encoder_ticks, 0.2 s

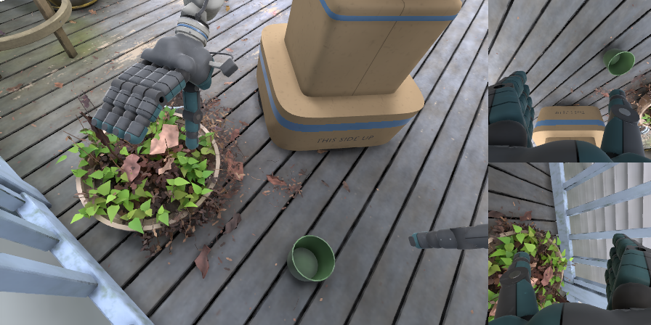R joints -37 77 130 -33 -52 138, 402 -552 351, 72 -37 -58, 35 -53 77, 156, tips 0 -97 180, 43 93 183, 14 93 183, -14 93 183, -43 93 183. L joints 73 -5 62 4 -116 115, 648 -2 321, -20 0 -98, 0 -100 0, 156, tips 0 97 180, 43 -93 183, 14 -93 183, -14 -93 183, -43 -93 183. Torso joints 24. Camera 708 -452 729, -51 12 -85, 12 99 6
1625,2923,3530,1675,1461,3617,156,0,-97,180,43,93,183,14,93,183,-14,93,183,-43,93,183,2882,1989,2752,2099,729,3361,156,0,97,180,43,-93,183,14,-93,183,-14,-93,183,-43,-93,183,24

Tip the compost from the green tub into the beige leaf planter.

1592,2920,3473,1629,1467,3647,156,0,-96,180,43,93,184,14,93,184,-14,93,184,-43,93,184,2882,1989,2753,2098,729,3361,156,0,97,180,43,-93,183,14,-93,183,-14,-93,183,-43,-93,183,24
